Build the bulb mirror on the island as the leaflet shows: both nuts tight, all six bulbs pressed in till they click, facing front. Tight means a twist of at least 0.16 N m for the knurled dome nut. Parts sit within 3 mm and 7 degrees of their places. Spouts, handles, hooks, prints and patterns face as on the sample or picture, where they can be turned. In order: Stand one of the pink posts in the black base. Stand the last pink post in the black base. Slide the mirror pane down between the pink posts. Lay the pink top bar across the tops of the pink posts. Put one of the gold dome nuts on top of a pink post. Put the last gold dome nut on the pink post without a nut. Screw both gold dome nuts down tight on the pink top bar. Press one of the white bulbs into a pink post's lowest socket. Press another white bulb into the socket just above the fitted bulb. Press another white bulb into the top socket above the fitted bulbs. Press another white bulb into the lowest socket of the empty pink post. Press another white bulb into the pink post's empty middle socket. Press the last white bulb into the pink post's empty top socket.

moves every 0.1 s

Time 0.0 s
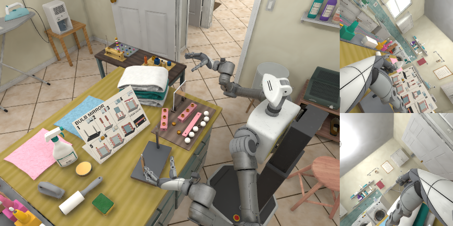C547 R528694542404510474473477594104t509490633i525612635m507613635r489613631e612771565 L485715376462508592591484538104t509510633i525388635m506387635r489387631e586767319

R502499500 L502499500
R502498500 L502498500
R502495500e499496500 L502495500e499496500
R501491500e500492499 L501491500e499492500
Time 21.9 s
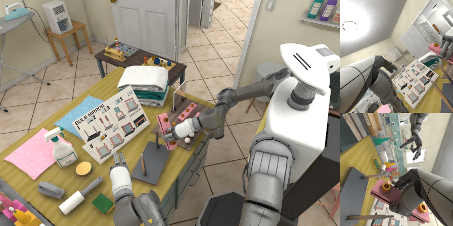C547 R494717416437566540431476431035t514525634i526576635m507576635r488546560e580718486 L450699359477577560528564428104t509510633i526388635m506387635r489457571e529678249

R478483476514489510500t504542483
R475483477514489510500t504542483e470479495
R473484479513490509500t504542483e470477496
R472484480513490509500t504542483e471476496
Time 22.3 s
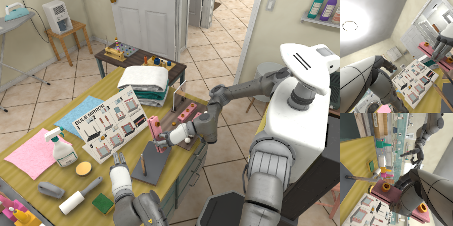C547 R483710406423548541446484418035t514525634i526576635m507576635r488546560e567710483 L450699359477577560528564428104t509510633i526388635m506387635r489457571e529678249

R471485480514489510500t504542483m498478491
R472485481514489509500t504542483
R474487482512490508500t504542483
R477490484511491508500t504542483
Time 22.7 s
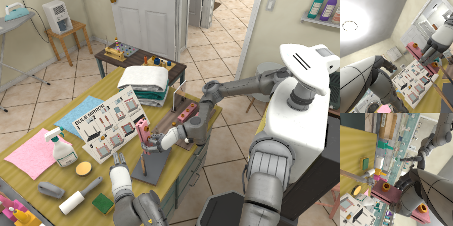C547 R470703397412529537460495409035t514525634i525576636m506576635r488546560e557701481 L450699359477577560528564429104t509510633i526388635m506387635r489457571e529678249

R484498490508494506500t504542483
R492505495504496503500t504542483
R498505499t504542483
Rt504542483
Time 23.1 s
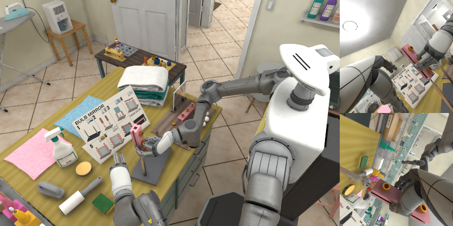C547 R465704394408521533466500406035t514525634i525576636m506576635r488546560e555699479 L450699359477577560528564429104t509510633i526388635m506387635r489457571e529678249

Rt504542483
Rt504542483
R501500500500500501500t504542483
R501502500501499503500t504542483
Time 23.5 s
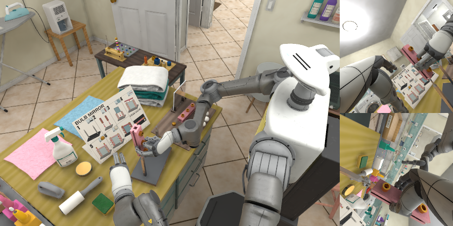C547 R465704394408521533466500406035t514525634i525576636m506576635r488546560e555699479 L450699359477577560528564429104t509510633i526388635m506387635r489457571e529678249

R501505500502498505500t503542483
R502509501502498505500t503542483
R502513501502499504500t503542483e506508498
R502515500501499503500t503542483e505508497
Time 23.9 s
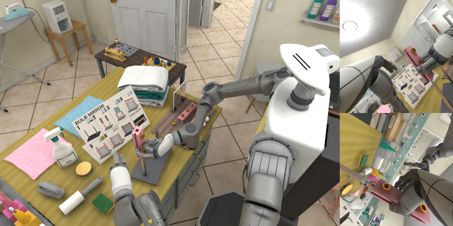C547 R464708394406514532468500405035t514525634i525576636m506576635r488546560e558703479 L450699359477577560528564429104t509510633i526388635m506387635r489457571e529678249

R502516500t503542483
R502518500t503542483
R501519500t503542483
R502526500t503542483
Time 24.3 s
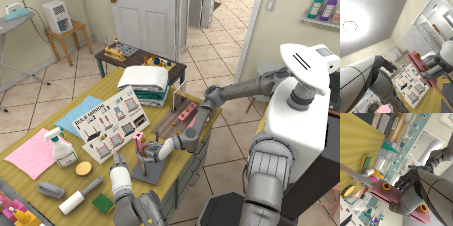C547 R464716394406513531469500405035t514525634i525576636m506576635r488546560e561708477 L450699359477577560528564429104t509510633i526388635m506387635r489457571e529678249

R502534501t503542483
R502540500t503542483e512519490
R502542500t503542483e512518488
R502542500t503542483e513518487
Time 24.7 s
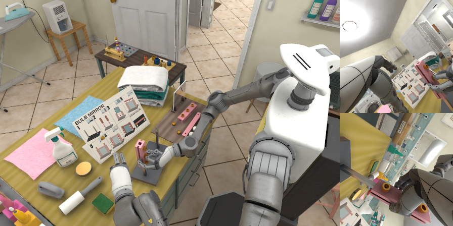C547 R464732394406513531469500405035t514525634i525576636m506576635r488546560e567716474 L450699359477577560528564428104t509510633i526388635m506387635r489457571e529678249

R501542500t503542483e512517485
R501542500t503542483e509515485
R502540500t503542483e506512486
R502532500t502542483
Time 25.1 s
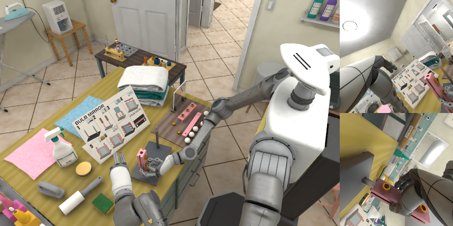C547 R464750394406512531469500405035t514525634i525576635m506576635r488546560e571722468 L450699359477577560528564429104t509510633i526388635m506387635r489457571e529678249

R501523500t502542483
R502515501t502542483
R502509501t502542483
R501504500t502542483
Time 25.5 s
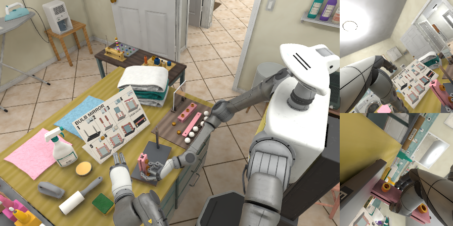C547 R465758394406513531469500405035t514525634i525576635m506576635r488546560e572724466 L450699359477577560528564429104t509510633i526388635m506387635r489457571e529678249

Rt502542483
Rt502542483
Rt502542483
Rt501533489i499483495m500484494
R502499501t500512498i500494499m500494499
R502499500t500499500i500501500m499500500
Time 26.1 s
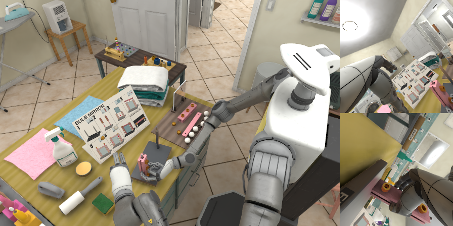C547 R464758394406513531469500405036t514524634i526577636m506576635r488546560e572724465 L450699359477577560528564429104t509510633i526388635m506387635r489457571e529678249

R502498500m500501500
R503498500i500501500
Rt500501500i500501500m500501500
R504497499t500498500i500503500m500503500
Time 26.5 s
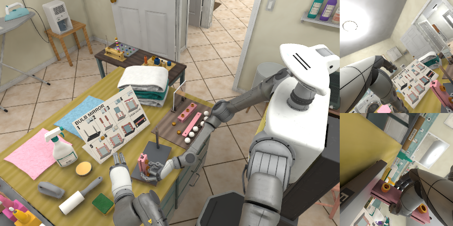C547 R465758394406513531469500405041t514522634i525579636m506578636r488546560e572724466 L450699359477577560528564429104t509510633i526388635m506387635r489457571e529678249

R510492497t499494500i500506500m500507500r500499503
R517486496t499491500i500508500m500509500r500499506
R525482497498502499500t499491500i500509500m500510500
R530480502495503498500t499495500m500506500r501499506e517507510
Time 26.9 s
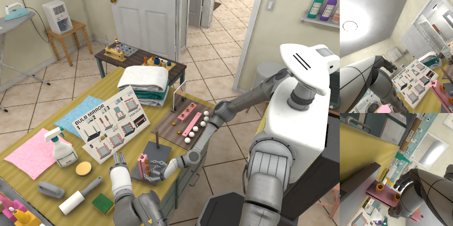C547 R471754392406514532468499405059t512513634i525588636m506588636r488545565e577726468 L450699359477577560528564429104t509510633i526388635m506387635r489457571e529678249

R528484513490505498500m501502500r501499505e521507513
R522492525486508497500r500499504e524508514
R517497531483509496500r500499502
R515498532483509495500
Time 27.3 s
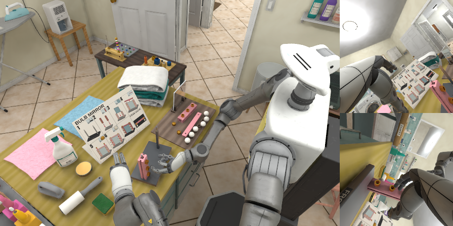C547 R481750401411526536459484410063t512511634i525590636m507590636r489544571e587729474 L450699359477577560528564429104t509510633i526388635m506387635r489457571e529678249

R514499533483509495500r500500501
R515499533483510496500e526505511
R515499533483510496500
R515499534484509495500
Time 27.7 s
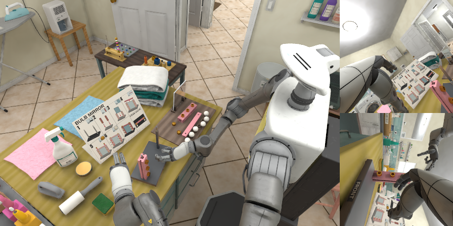C547 R487751415418543539446466423063t512511634i525590636m507590636r489544571e599732480 L450699359477577560528564429104t509510633i526388635m506387635r489457571e529678249

R514499534484509495500
R514499534483509496500
R515499533483509496500e524500510
R515499534483509495500e523498511
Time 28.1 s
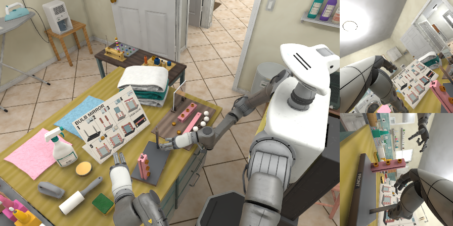C547 R492751429427558536434454441063t512511634i525590636m507590636r489544572e610732485 L450699359477577560528564429104t509510633i526388635m506387635r489457571e529678249

R515499534484509495500e522497510
R514499534484510495500e522497510
R514499534483510496500e522496510
R515500534483509496500
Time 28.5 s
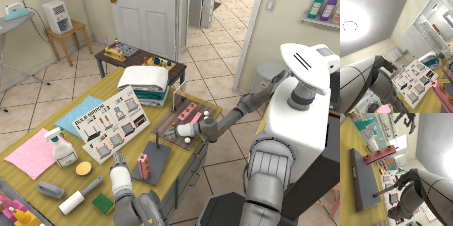C547 R498752443437572529423448463063t512511634i525591636m507590636r489544572e620730490 L450699359477577560528564429104t509510633i526388635m506387635r489457571e529678249

R515500535484509495500
R515500534484509495500
R514500534483509495500
R515500535483509495500e518488514
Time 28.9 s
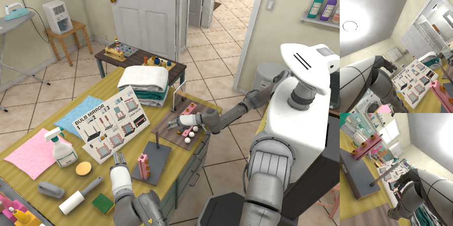C547 R504752458446582517416448486063t512511634i525591636m507590636r489544572e630727495 L450699359477577560528564429104t509510633i526388635m506387635r489457571e529678249

R515500535484509495500e517486516
R515500536484509495500e517486515
R515500536483509495500e517485514
R515500535483509495500e516484515
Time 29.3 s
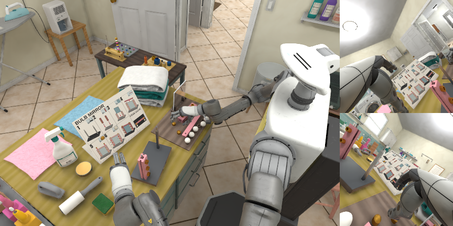C547 R510753472454589502412454510063t512511634i525591636m507590636r489544572e637721501 L450699359477577560528564429104t509510633i526388635m506387635r489457571e529678249

R515501535483509495500e515483515
R515501535484510495500e514481515
R515500535484509495500
R515501535483509495500
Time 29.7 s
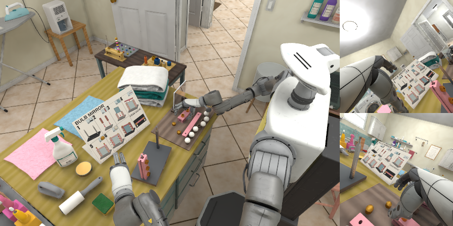C547 R516754486460591485411466532063t512511634i525591636m507590636r489544572e644713508 L450698359477577560528564429104t509510633i526388635m506387635r489457571e529678249

R515501536483509495500
R515501536484509495500
R515501535484509495500
R515502534484509495500
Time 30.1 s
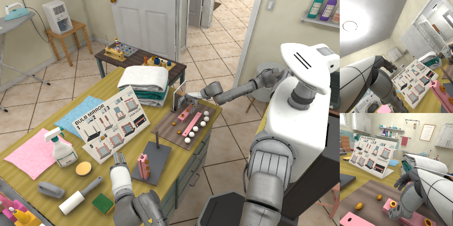C547 R522754500464588468415483549063t512511634i525591636m507590636r489544572e649703514 L450699359477577560528564429104t509510633i526388635m506387635r489457571e529678249

R515507533485508495500
R513512529486507496500
R509515519491505497500
R505514509496503498500
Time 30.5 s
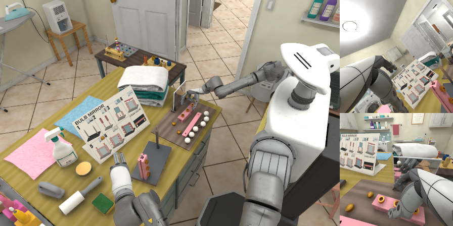C547 R527759512465582454420499560063t512511634i525591636m507590636r489544572e650695519 L450698360477577560528564428104t509510633i526388635m506387635r489457571e529678249

R502509502
hold
hold
hold
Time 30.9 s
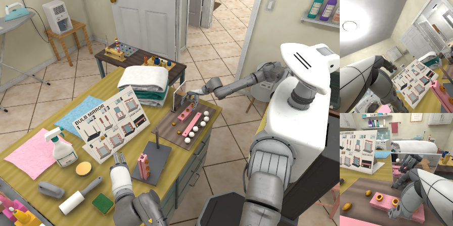C547 R527761512465582454420500560063t512511634i525591636m507590636r489544572e650696518 L450698359477577560528564428104t509510633i526388635m506387635r489457571e529678249

hold
hold
hold
R500499499
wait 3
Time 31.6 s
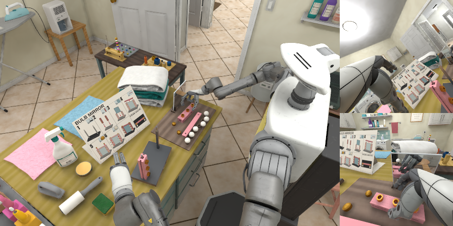C547 R527761512466582454420500560063t512511634i525591636m507590636r489544572e650696518 L450698360477577560528564428104t509510633i526388635m506387635r489457571e529678249

R502508499t501503500i500497500m500496500
R502517500t501505500i500496500m500495500
R502522500i500496500m500495500
R501522500500499501500t501504500i500495500m500494500
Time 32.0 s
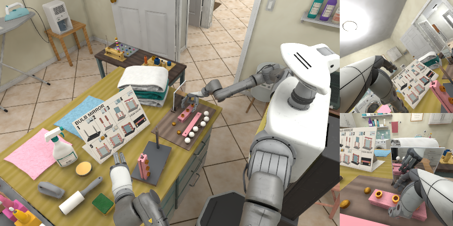C547 R527767512466582454420500560055t513515634i525587636m507586636r489544572e649700516 L450698359477577560528564428104t509510633i526388635m506387635r489457571e529678249

R501521500t501504500i500495500m500494500
R502517500500500500500t501504500i500495500m500494500
R503512500t501504500i500494500m500494500
Rt501504500i500494500m500494500
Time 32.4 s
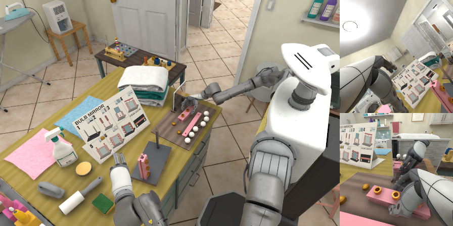C547 R526772512466583455419499559043t514520634i525580636m507578636r489544568e647702515 L450698359477577560528564429104t509510633i526388635m506387635r489457571e529678249

Rt501504500i500494500m500499500
Rt500499500i500497500
Rt501516497i499491498m499491497r500500503
Rt503533491i498483495m499483494r500501500
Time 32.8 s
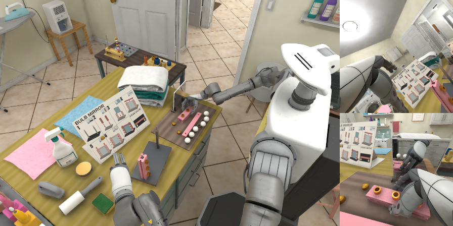C547 R526772512466583456419499559040t514521634i526577636m507577636r490544567e647703515 L450699359477577560528564429104t509510633i526388635m506387635r489457571e529678249

Rt503530492i498485496m499485495r500501499
Rt500509499i500496500m500496499r500500501
Rt500498501i500502501m500502501
Rt500498500m500503500
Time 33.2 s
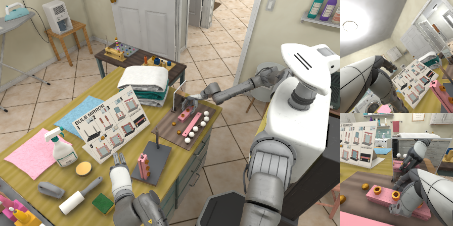C547 R526772512466583455419499559040t514520634i526577636m507576636r490545566e647702515 L450699359477577560528564429104t509510633i526388635m506387635r489457571e529678249

Rt500498500i500502500m500503500
R504507499i500502500
Rt500497500i500504500m500504501
Rt499493499i500508499m500508500r499500503
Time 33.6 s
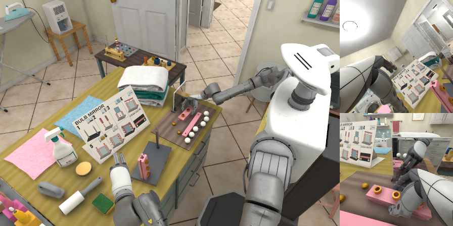C547 R527773512467583455419500559046t513518634i526579636m507580636r490545566e647703515 L450699359477577560528564429104t509510633i526388635m506387635r489457571e529678249

Rt499491499i500511499m500510499r499499504
Rt499494500
Rt500498500m500504500r500499505
Rt500501500r500500506 L501499501
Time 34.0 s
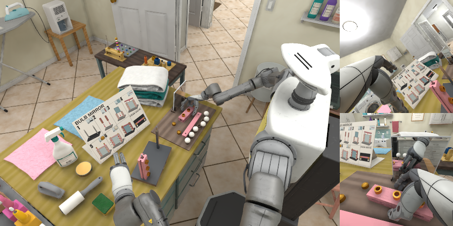C547 R527773512466583455420499560064t512509634i526590635m507590635r489543569e648703514 L450698359477577560528564429104t509510633i526388635m506387635r489457571e529678249

R502503500t500502500r500500506
R502498500r500501505
R502492500
R501486500e501488508
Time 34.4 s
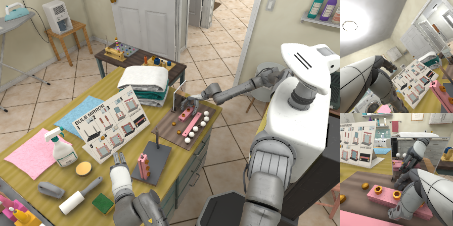C547 R527772512466582455420500560063t512511634i526590635m507590635r489543575e648703515 L450699360477577560528564428104t509510633i526388635m506387635r489457571e529678249

R501481499r500500498e501487508
R501480499r500500497e501487507
R501481499r500500497e501488506
R500484499e500490506
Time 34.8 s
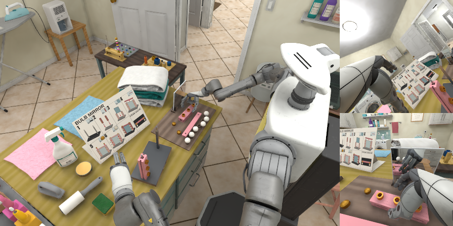C547 R527764512466582454420500560063t512511634i526590635m507590635r489544572e649697518 L450698360477577560528564429104t509510633i526388635m506387635r489457571e529678249

R500488500
R501493500
hold
hold
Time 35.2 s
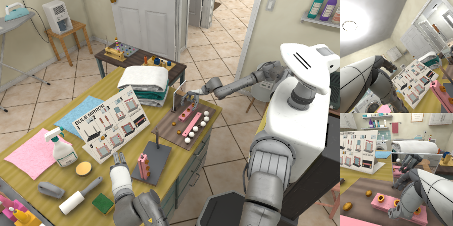C547 R527761512466582454420500560063t512511634i526590635m507590635r489543572e650695519 L450698360477577560528564428104t509510633i526388635m506387635r489457571e529678249

hold
R500507498503501498500t501504500i500496500m500496500
R499515496505501496500t501505500i500495500m500495500
R499521495506501495500t501505500i500495500m500495500
